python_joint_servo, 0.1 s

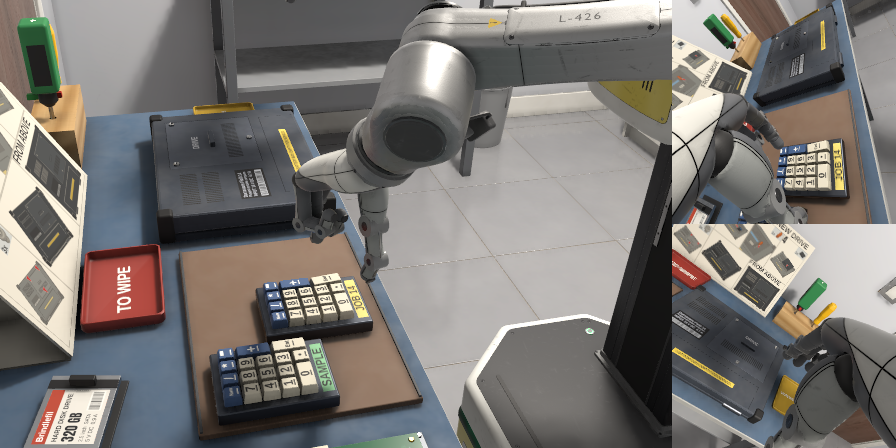R joints 92 71 -59 113 -101 87 -117, 562 -178 257, 0 0 -100, 100 0 0, 104, tips 9 -10 133, 25 112 135, 7 113 135, -11 113 131. L joints 96 78 -97 96 130 -47 -40, 661 329 124, -1 0 -100, -47 88 0, 47, tips 12 -8 132, 16 -94 134, 7 -47 80, -11 -44 71. Torso joints 610. Camera 826 956 569, -21 -82 -54, -97 23 2
right.servo_j([1.607, 1.233, -1.034, 1.965, -1.759, 1.521, -2.043])
right.gripper.move(0.104)
right.move_thumb(0.009, -0.010, 0.133)
right.move_index(0.025, 0.112, 0.135)
right.move_middle(0.007, 0.113, 0.135)
right.move_ring(-0.011, 0.113, 0.131)
left.servo_j([1.678, 1.366, -1.692, 1.680, 2.275, -0.828, -0.695])
left.gripper.move(0.047)
left.move_thumb(0.012, -0.008, 0.132)
left.move_index(0.016, -0.094, 0.134)
left.move_middle(0.007, -0.047, 0.080)
left.move_ring(-0.011, -0.044, 0.071)
torso.move(0.610)

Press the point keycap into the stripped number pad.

right.servo_j([1.606, 1.232, -1.035, 1.965, -1.761, 1.521, -2.042])
left.servo_j([1.758, 1.415, -1.757, 1.738, 2.184, -0.766, -0.475])
left.gripper.move(0.046)
left.move_thumb(0.011, -0.008, 0.132)
left.move_index(0.016, -0.093, 0.134)
left.move_middle(0.007, -0.047, 0.079)
